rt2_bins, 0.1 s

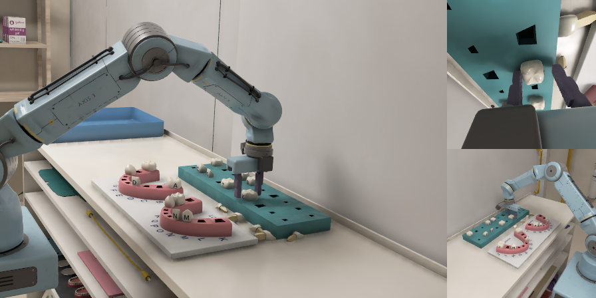R 664 -101 54, 0 0 -100, -100 0 0, 46. Base. Camera -87 -1200 471, 50 84 -23, 87 -50 6

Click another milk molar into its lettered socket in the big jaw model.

0 128 128 128 128 128 128 92 128 128 128
